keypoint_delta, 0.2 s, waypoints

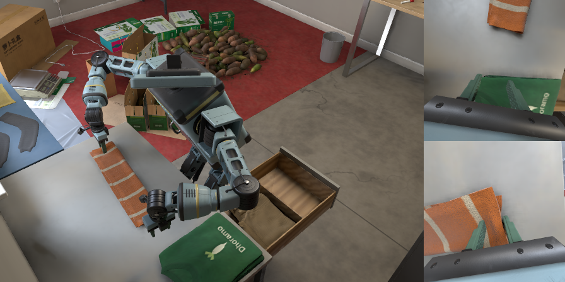R -537 1367 1421, 5 99 -9, -54 10 84, 38. L -173 1239 842, -3 99 16, 85 -6 53, 55. Base. Camera 1558, 1 68 74, 100 -2 0

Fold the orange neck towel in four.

R500503500497500506502498496 L500500500500500499500499498
